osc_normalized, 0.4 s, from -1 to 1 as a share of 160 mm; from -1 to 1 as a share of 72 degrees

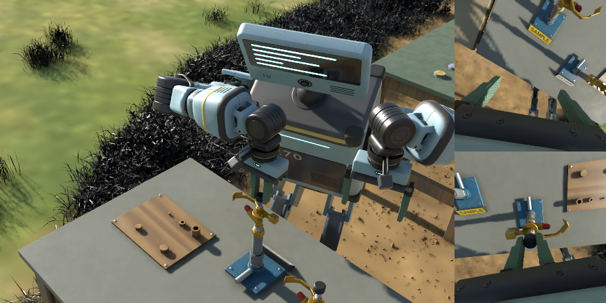R 458 -2 1092, 1 0 -100, -23 -97 0, 23. L 461 258 1165, 0 0 -100, 0 -100 0, 110. Base. Camera 1371 334 1914, -74 -35 -58, -43 90 2

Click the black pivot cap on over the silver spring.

[0.000, 0.000, 0.000, 0.002, -0.001, 0.000, 0.19, 0.000, 0.000, 0.000, 0.000, 0.000, 0.000, -1.00, 0.000, 0.000, 0.000]
